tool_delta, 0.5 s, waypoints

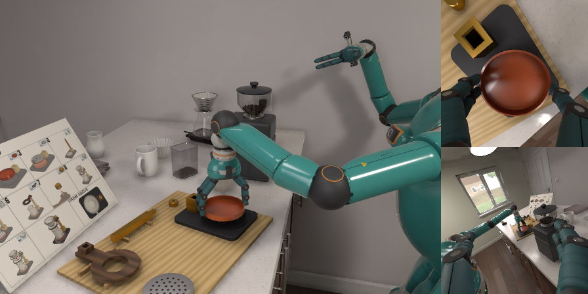R 408 187 1366, -69 7 -72, -68 30 67, 126, tips 0 -75 146, 12 74 147, -12 74 147. L 2 514 921, -3 100 7, 94 0 34, 110, tips 0 65 146, 12 -62 147, -12 -62 147. Base. Camera 579, 0 35 94, 100 1 0

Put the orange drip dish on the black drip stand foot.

R500499499500500500500 L497501508500500500485t500488502i500510502m500510502
